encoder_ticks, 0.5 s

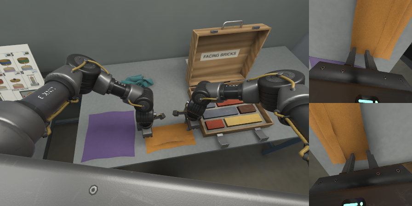R joints 71 14 -117 81 -55 -14 52, 474 -135 23, 0 1 -100, 96 28 0, 35. L joints 69 8 -120 90 -57 -20 98, 404 84 23, 0 0 -100, -96 -27 0, 26. Torso joints 934. Base. Head 7 57. Camera 120 9 776, 54 7 -84, 12 -99 0
2850,2202,712,2967,1420,1889,2634,35,2839,2134,683,3074,1398,1818,3162,26,934,0,0,2048,2127,2700

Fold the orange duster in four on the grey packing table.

2848,2206,712,2973,1422,1886,2635,43,2836,2133,683,3076,1397,1814,3166,43,934,0,0,2048,2128,2699
